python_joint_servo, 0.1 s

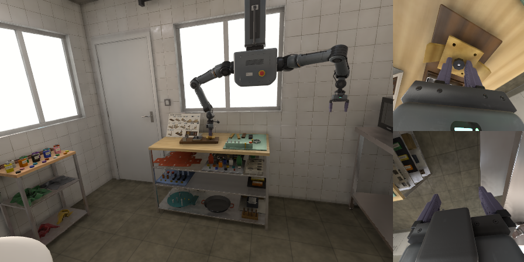R joints 78 126 -107 109 -62 -2 72, 100 -639 338, 0 0 -100, 0 -100 0, 94. L joints 36 73 -107 97 -23 -23 -142, 178 461 79, -2 5 -100, -91 -41 0, 32. Torso joints 766. Base. Camera -1780 -101 655, 91 33 -25, 33 -94 -7
right.servo_j([1.357, 2.196, -1.863, 1.911, -1.088, -0.034, 1.257])
right.gripper.move(0.094)
left.servo_j([0.627, 1.274, -1.872, 1.697, -0.394, -0.398, -2.485])
left.gripper.move(0.032)
torso.move(0.766)
base.move(0.000, 0.000, 0.000)

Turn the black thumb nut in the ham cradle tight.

left.servo_j([0.588, 1.280, -1.829, 1.686, -0.392, -0.368, -2.066])
